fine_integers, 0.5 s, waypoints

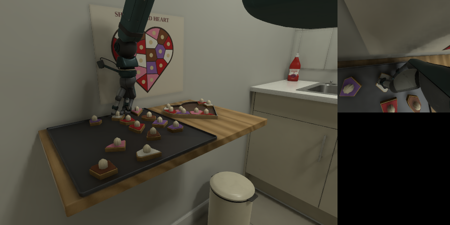R 620 48 22, -35 49 -80, 46 -65 -60, 0, tips 47 35 122, 20 43 117, 5 40 64. Base. Camera 26 406 234, 68 -68 -30, -71 -71 -1
62007,4847,2161,-23963,-7650,2528,0,4726,3465,12176,2008,4270,11714,510,4003,6433,0,0,0

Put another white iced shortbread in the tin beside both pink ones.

61996,4856,3167,-23950,-7651,2544,0,4448,3656,12173,2014,4247,11754,510,4011,6434,15,0,-3
